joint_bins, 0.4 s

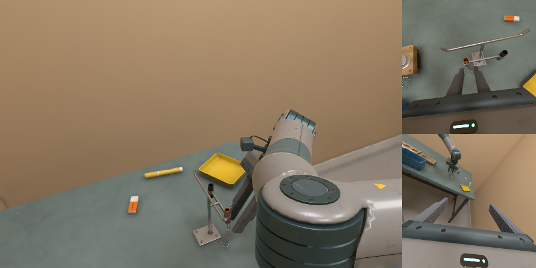R joints 57 29 -23 110 -82 78 -44, 592 -39 1176, 11 92 -37, 91 5 40, 128. L joints -24 95 11 123 -117 97 131, 397 641 921, -5 51 -86, 100 9 0, 30. Torso joints 682. Camera -60 816 1493, 81 -19 -55, -25 -97 -5

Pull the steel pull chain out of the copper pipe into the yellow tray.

128 128 128 128 128 128 128 255 128 128 128 128 128 128 128 1 128
